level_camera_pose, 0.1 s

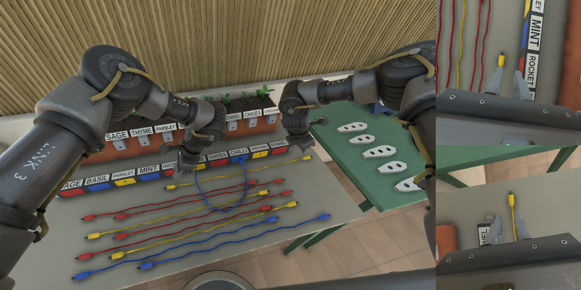R 342 553 483, 45 88 18, 33 3 -94, 25. L -152 559 370, -47 88 -4, -15 -3 99, 25. Base. Camera 648, 0 75 67, 100 0 0
R585638371545588518533503406025 L462640342453588496485497599025 B500500500

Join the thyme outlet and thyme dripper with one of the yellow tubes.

R590642371546588513526501403025 L462643340453588490477499597025
